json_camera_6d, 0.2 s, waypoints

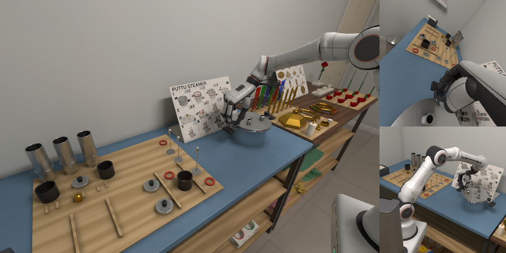R 223 -25 919, -1 87 50, -95 14 -26, 17, tips 21 47 176, 34 86 177, 8 85 177, -14 57 88, -30 57 79. Base. Camera 571, 2 -86 -50
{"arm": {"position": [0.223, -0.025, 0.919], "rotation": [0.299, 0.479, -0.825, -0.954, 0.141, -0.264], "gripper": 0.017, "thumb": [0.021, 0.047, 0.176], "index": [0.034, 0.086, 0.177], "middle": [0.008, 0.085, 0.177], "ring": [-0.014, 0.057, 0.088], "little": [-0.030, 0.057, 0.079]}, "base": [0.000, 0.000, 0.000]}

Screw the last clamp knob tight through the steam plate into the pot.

{"arm": {"position": [0.223, -0.024, 0.917], "rotation": [-0.578, 0.401, -0.711, -0.816, -0.305, 0.492], "gripper": 0.002, "thumb": [0.022, 0.059, 0.173], "index": [0.033, 0.081, 0.176], "middle": [0.008, 0.080, 0.175], "ring": [-0.014, 0.059, 0.080], "little": [-0.031, 0.059, 0.073]}, "base": [0.000, 0.000, 0.000]}
